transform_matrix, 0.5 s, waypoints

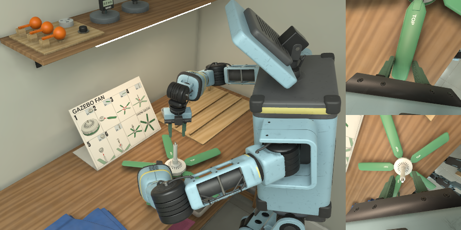R 421 -66 195, 2 -2 -100, -91 -41 -1, 45. L 439 156 27, 11 -33 -94, -99 8 -14, 48. Base. Camera 81 1058 1098, 25 -79 -57, -95 -31 0
right matrix: 0.411 -0.911 0.019 0.421 -0.911 -0.412 -0.018 -0.066 0.025 -0.010 -1.000 0.195; gripper: 0.045
left matrix: -0.125 -0.986 0.106 0.439 -0.942 0.085 -0.326 0.156 0.313 -0.140 -0.939 0.027; gripper: 0.048
base: 0.000 0.000 0.000

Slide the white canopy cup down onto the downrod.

right matrix: 0.719 -0.692 0.064 0.425 -0.691 -0.722 -0.031 -0.154 0.068 -0.022 -0.997 0.189; gripper: 0.055
left matrix: -0.124 -0.987 0.105 0.439 -0.944 0.084 -0.320 0.156 0.307 -0.139 -0.941 0.027
